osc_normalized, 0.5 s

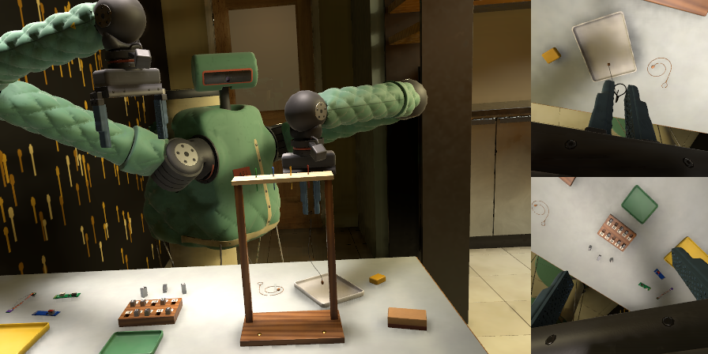R 434 -600 390, 0 0 -100, 0 -100 0, 110. L 603 -296 199, 0 0 -100, -80 -61 0, 13. Camera 1161 -1059 457, -66 73 -19, 75 66 -7

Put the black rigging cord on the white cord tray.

[0.002, 0.001, 0.000, 0.000, 0.000, 0.000, -1.00, 0.241, -0.034, -0.353, 0.003, 0.003, 0.001, 0.80]
